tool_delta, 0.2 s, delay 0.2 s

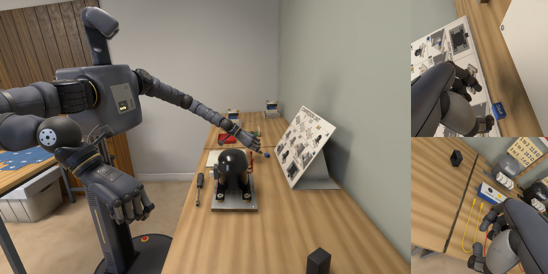R -183 305 390, 0 100 0, 96 0 -27, 10, tips 17 29 106, 17 65 108, 6 43 75, -10 40 66, -22 39 60. L 249 486 1135, 75 64 17, -23 0 97, 28, tips 15 -17 124, 16 -77 125, 6 -44 74, -10 -40 66, -22 -39 59. Base. Camera 538, -3 32 95, 100 8 0

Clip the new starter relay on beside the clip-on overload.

R500500500500500500501t500500500i500500500m500500500r500500500l500500500 L484502528498500499501t500500500i500500500m500500500r500500500l500501499 B500500500
